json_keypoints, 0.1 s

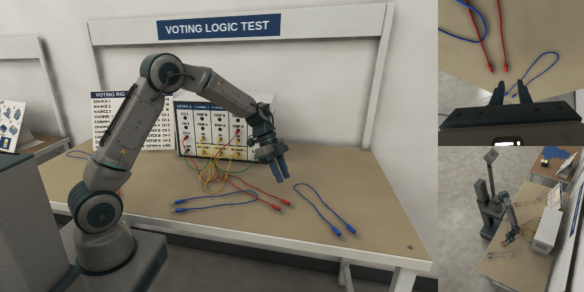R 411 -449 88, -24 -43 -87, 87 -50 1, 27. Base. Camera -413 -493 544, 88 28 -39, 29 -96 -4
{"arm": {"points": [440.1, -397.5, 192.3, 390.8, -437.3, 87.7, 431.9, -460.9, 88.1]}, "base": [0.0, 0.0, 0.000]}

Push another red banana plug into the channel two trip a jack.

{"arm": {"points": [433.6, -408.2, 178.2, 382.2, -445.4, 73.6, 422.1, -471.1, 73.9]}, "base": [-0.1, 0.0, 0.000]}
